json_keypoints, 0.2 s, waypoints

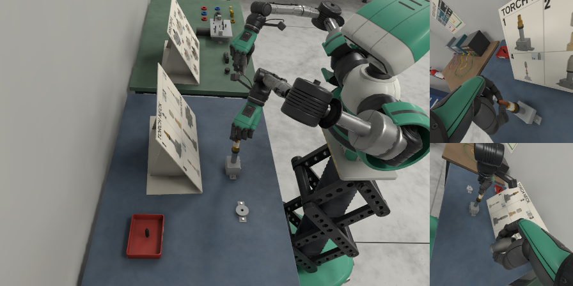R 375 -294 264, 1 1 -100, 58 81 1, 21, tips 16 28 124, 24 64 125, 6 64 125, -10 43 56, -22 42 51. L 399 -1 165, 0 0 -100, -55 -83 0, 1, tips 18 -34 106, 19 -56 107, 7 -45 63, -10 -43 56, -22 -42 51. Base. Camera 570 862 973, -8 -72 -69, -100 3 8
{"right": {"points": [373.7, -295.3, 384.1, 362.9, -310.8, 263.9, 386.7, -277.6, 264.4], "thumb": [15.7, 28.4, 124.3], "index": [23.8, 64.4, 124.7], "middle": [6.3, 64.0, 124.5], "ring": [-9.7, 43.0, 55.7], "little": [-22.1, 42.0, 51.0]}, "left": {"points": [399.3, -1.0, 285.2, 393.1, -9.8, 165.2, 404.7, 7.8, 165.2], "thumb": [17.8, -34.4, 106.1], "index": [18.6, -56.0, 107.5], "middle": [6.6, -44.9, 62.8], "ring": [-10.5, -42.5, 56.0], "little": [-22.0, -41.8, 50.8]}, "base": [0.0, 0.0, 0.000]}

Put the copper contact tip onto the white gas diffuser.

{"right": {"points": [373.4, -295.5, 384.8, 367.0, -304.9, 264.6, 382.0, -283.9, 265.0], "thumb": [17.3, 46.1, 119.2], "index": [22.1, 53.8, 121.1], "middle": [6.2, 57.6, 121.9], "ring": [-9.8, 42.4, 55.9], "little": [-21.6, 41.6, 51.0]}, "left": {"points": [398.4, -1.1, 289.4, 392.6, -9.3, 169.4, 404.7, 6.6, 169.4], "thumb": [18.8, -45.0, 100.5], "index": [21.1, -44.9, 100.7], "middle": [6.6, -45.0, 62.7], "ring": [-10.7, -42.8, 55.8], "little": [-21.4, -41.4, 51.0]}, "base": [-0.1, 0.0, 0.000]}
